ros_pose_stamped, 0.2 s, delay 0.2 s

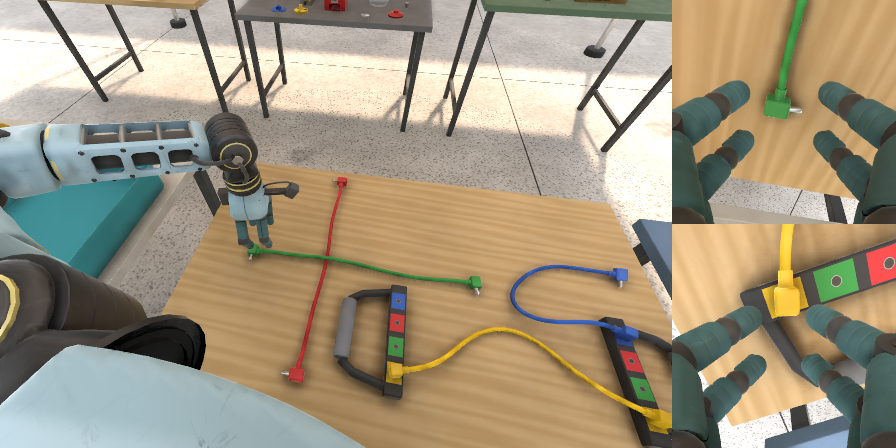R 411 -392 74, 3 21 -98, 100 4 4, 26, tips 18 -21 131, 19 21 131, -19 20 131, -19 -20 131. L 360 363 87, 0 0 -100, -82 -58 0, 41, tips 18 29 131, 19 -29 131, -19 -29 131, -19 29 131. Base. Camera 117 38 589, 53 31 -79, 51 -86 0
right_pose: {position: {x: 0.4109, y: -0.3919, z: 0.0743}, orientation: {x: -0.689, y: -0.717, z: -0.087, w: 0.060}}
right_gripper: {position: 0.0258}
right_thumb: {thumb_x: 0.0183, thumb_y: -0.0210, thumb_z: 0.1308}
right_index: {index_x: 0.0186, index_y: 0.0211, index_z: 0.1312}
right_middle: {middle_x: -0.0186, middle_y: 0.0201, middle_z: 0.1312}
right_ring: {ring_x: -0.0186, ring_y: -0.0203, ring_z: 0.1310}
left_pose: {position: {x: 0.3604, y: 0.3630, z: 0.0872}, orientation: {x: -0.888, y: 0.461, z: 0.001, w: 0.001}}
left_gripper: {position: 0.0409}
left_thumb: {thumb_x: 0.0184, thumb_y: 0.0286, thumb_z: 0.1313}
left_index: {index_x: 0.0186, index_y: -0.0285, index_z: 0.1313}
left_middle: {middle_x: -0.0186, middle_y: -0.0286, middle_z: 0.1312}
left_ring: {ring_x: -0.0186, ring_y: 0.0287, ring_z: 0.1311}
base: {forward: 0.0000, left: 0.0000, turn_left: 0.000}

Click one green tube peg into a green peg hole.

right_pose: {position: {x: 0.4109, y: -0.3918, z: 0.0744}, orientation: {x: -0.689, y: -0.717, z: -0.087, w: 0.060}}
right_gripper: {position: 0.0255}
right_thumb: {thumb_x: 0.0183, thumb_y: -0.0203, thumb_z: 0.1307}
right_index: {index_x: 0.0186, index_y: 0.0213, index_z: 0.1313}
right_middle: {middle_x: -0.0186, middle_y: 0.0197, middle_z: 0.1305}
right_ring: {ring_x: -0.0186, ring_y: -0.0205, ring_z: 0.1309}
left_pose: {position: {x: 0.3605, y: 0.3603, z: 0.0487}, orientation: {x: -0.831, y: 0.556, z: 0.000, w: 0.000}}
left_index: {index_x: 0.0186, index_y: -0.0285, index_z: 0.1314}
left_middle: {middle_x: -0.0186, middle_y: -0.0282, middle_z: 0.1311}
left_ring: {ring_x: -0.0186, ring_y: 0.0287, ring_z: 0.1312}
